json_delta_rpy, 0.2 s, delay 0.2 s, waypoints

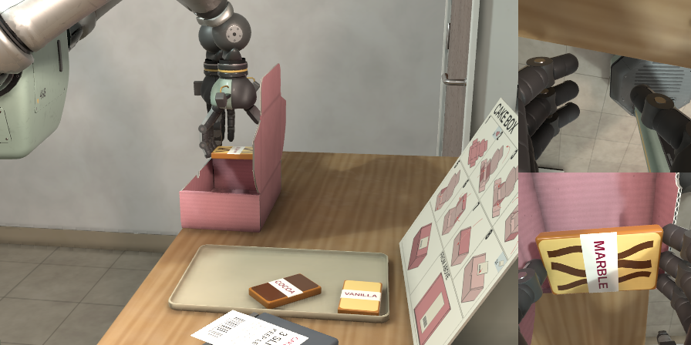R 467 115 110, 1 -1 -100, -99 17 -1, 90, tips 0 -57 145, 23 51 147, 0 51 146, -23 51 147. L 422 304 82, 0 1 -100, -6 -100 -1, 42, tips 0 31 145, 23 -29 147, 0 -29 146, -23 -28 146. Base. Camera 532 -1313 508, -1 95 -30, 100 1 -2

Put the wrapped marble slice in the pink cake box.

{"right": {"position": {"x": 7.7, "y": -2.4, "z": -31.7}, "rotation": {"roll": 0.1, "pitch": -0.1, "yaw": -0.1}, "grip": 0.60, "thumb": {"thumb_x": 0.0, "thumb_y": 11.9, "thumb_z": 1.3}, "index": {"index_x": 0.0, "index_y": -7.0, "index_z": 0.4}, "middle": {"middle_x": 0.0, "middle_y": -7.2, "middle_z": 0.2}, "ring": {"ring_x": 0.0, "ring_y": -7.5, "ring_z": 0.1}}, "left": {"position": {"x": -0.2, "y": -0.7, "z": 0.3}, "rotation": {"roll": 0.0, "pitch": -0.1, "yaw": 0.4}, "thumb": {"thumb_x": 0.0, "thumb_y": -0.4, "thumb_z": -0.1}, "index": {"index_x": 0.0, "index_y": -0.3, "index_z": -0.3}, "middle": {"middle_x": 0.0, "middle_y": 0.5, "middle_z": 0.1}, "ring": {"ring_x": 0.0, "ring_y": -0.3, "ring_z": 0.0}}, "base": {"forward": 0.4, "left": -0.3, "turn_left": 0.0}}
